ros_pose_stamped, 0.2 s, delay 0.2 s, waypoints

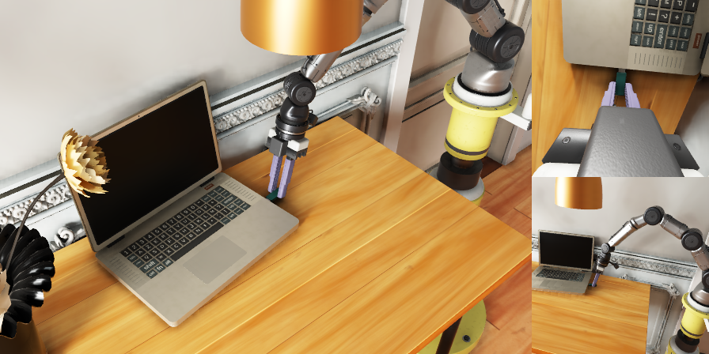R 556 -109 786, 26 4 -97, 16 -99 0, 17. Camera 1162 622 1628, -47 -60 -65, -79 62 0
pose: {position: {x: 0.5559, y: -0.1087, z: 0.7862}, orientation: {x: -0.988, y: -0.082, z: -0.131, w: 0.009}}
gripper: {position: 0.0170}

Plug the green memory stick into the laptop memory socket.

pose: {position: {x: 0.5639, y: -0.1067, z: 0.7862}, orientation: {x: -0.988, y: -0.078, z: -0.135, w: 0.008}}
gripper: {position: 0.0000}
